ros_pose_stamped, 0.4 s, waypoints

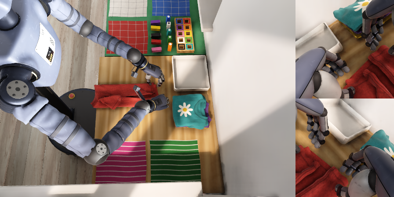R 564 -77 792, -2 22 -98, 91 40 7, 26, tips 15 26 124, 21 67 125, 4 68 125, -13 68 122, -27 70 109. L 551 31 793, 3 -21 -98, -98 17 -7, 30, tips 15 -24 124, 21 -69 125, 4 -70 125, -12 -70 122, -28 -72 109. Base. Camera 487 -534 1985, 2 37 -93, 100 -3 1
right_pose: {position: {x: 0.5643, y: -0.0765, z: 0.7919}, orientation: {x: -0.539, y: -0.835, z: -0.086, w: 0.070}}
right_gripper: {position: 0.0261}
right_thumb: {thumb_x: 0.0147, thumb_y: 0.0263, thumb_z: 0.1240}
right_index: {index_x: 0.0207, index_y: 0.0668, index_z: 0.1254}
right_middle: {middle_x: 0.0040, middle_y: 0.0679, middle_z: 0.1250}
right_ring: {ring_x: -0.0127, ring_y: 0.0678, ring_z: 0.1216}
right_little: {little_x: -0.0274, little_y: 0.0696, little_z: 0.1094}
left_pose: {position: {x: 0.5507, y: 0.0313, z: 0.7933}, orientation: {x: 0.638, y: -0.763, z: 0.093, w: 0.057}}
left_gripper: {position: 0.0302}
left_thumb: {thumb_x: 0.0152, thumb_y: -0.0241, thumb_z: 0.1241}
left_index: {index_x: 0.0213, index_y: -0.0690, index_z: 0.1249}
left_middle: {middle_x: 0.0040, middle_y: -0.0696, middle_z: 0.1252}
left_ring: {ring_x: -0.0124, ring_y: -0.0696, ring_z: 0.1218}
left_little: {little_x: -0.0278, little_y: -0.0724, little_z: 0.1089}
base: {forward: 0.0000, left: 0.0000, turn_left: 0.000}

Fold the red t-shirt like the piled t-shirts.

right_pose: {position: {x: 0.5674, y: -0.0756, z: 0.7773}, orientation: {x: -0.540, y: -0.835, z: -0.074, w: 0.077}}
right_gripper: {position: 0.0263}
right_thumb: {thumb_x: 0.0145, thumb_y: 0.0260, thumb_z: 0.1240}
right_middle: {middle_x: 0.0040, middle_y: 0.0683, middle_z: 0.1250}
right_ring: {ring_x: -0.0127, ring_y: 0.0684, ring_z: 0.1214}
right_little: {little_x: -0.0273, little_y: 0.0694, little_z: 0.1094}
left_pose: {position: {x: 0.5497, y: 0.0327, z: 0.7778}, orientation: {x: 0.639, y: -0.762, z: 0.083, w: 0.066}}
left_gripper: {position: 0.0301}
left_thumb: {thumb_x: 0.0153, thumb_y: -0.0240, thumb_z: 0.1241}
left_index: {index_x: 0.0213, index_y: -0.0690, index_z: 0.1250}
left_middle: {middle_x: 0.0040, middle_y: -0.0691, middle_z: 0.1252}
left_ring: {ring_x: -0.0124, ring_y: -0.0695, ring_z: 0.1218}
left_little: {little_x: -0.0277, little_y: -0.0724, little_z: 0.1089}
